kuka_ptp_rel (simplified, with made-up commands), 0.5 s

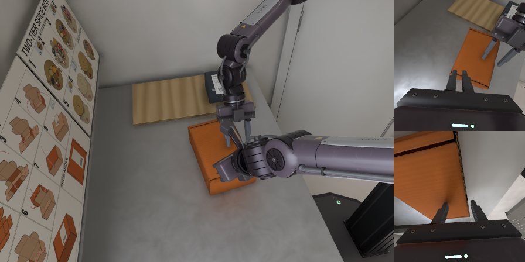R joints 69 49 -90 85 -56 13 33, 508 -157 952, -1 50 -86, -100 -3 -1, 53. L joints 104 17 -135 86 -12 9 -77, 585 -32 1024, 26 -55 -80, -91 -42 0, 12. Torso joints 869. Base. Camera 693 387 1653, -7 -65 -75, -99 16 -5

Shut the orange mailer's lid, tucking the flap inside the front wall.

R: PTP_REL {A1 -0.31, A2 -0.49, A3 -0.14, A4 -0.92, A5 0.19, A6 0.30, A7 -0.34}
R: GRIP(53.5)
L: PTP_REL {A1 -0.14, A2 -0.15, A3 0.03, A4 -0.40, A5 0.01, A6 0.22, A7 -0.01}
